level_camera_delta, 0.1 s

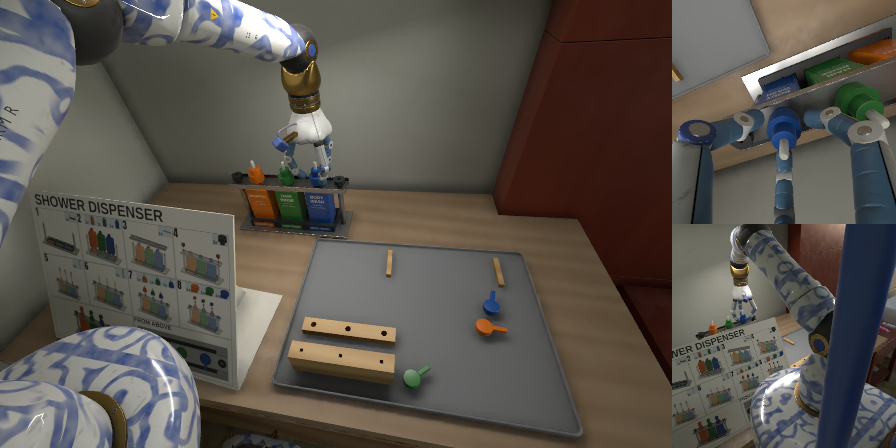R -80 379 588, 0 100 0, -46 0 89, 45, tips 0 -30 146, 27 15 147, -26 15 147. Base. Camera 538, -6 68 73, 100 9 0

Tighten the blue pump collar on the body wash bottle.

R500500500500441500499t500501500i500500500m500500500 B500500500
